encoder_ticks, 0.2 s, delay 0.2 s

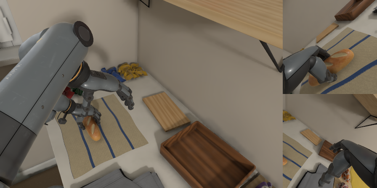R joints 69 85 -49 127 -104 75 -125, 473 -143 369, 0 0 -100, 99 11 0, 96, tips 17 -13 122, 29 106 123, 6 107 125, -18 107 121. L joints -9 24 -45 116 -23 -69 59, 432 110 38, 5 0 -100, -99 -11 -5, 48, tips 17 -15 124, 27 -79 125, 6 -80 125, -16 -80 121. Torso joints 718. Camera 405 -538 740, 31 70 -64, 92 -38 3
2828,3019,1494,3488,863,2898,626,96,17,-13,122,29,106,123,6,107,125,-18,107,121,1940,2320,1541,3367,1787,1265,2714,48,17,-15,124,27,-79,125,6,-80,125,-16,-80,121,718

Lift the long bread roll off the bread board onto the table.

2828,3019,1494,3488,863,2898,626,96,17,-13,122,29,106,124,6,107,125,-18,107,121,1940,2318,1542,3353,1791,1276,2716,33,17,-24,123,27,-74,124,6,-77,124,-17,-79,121,718
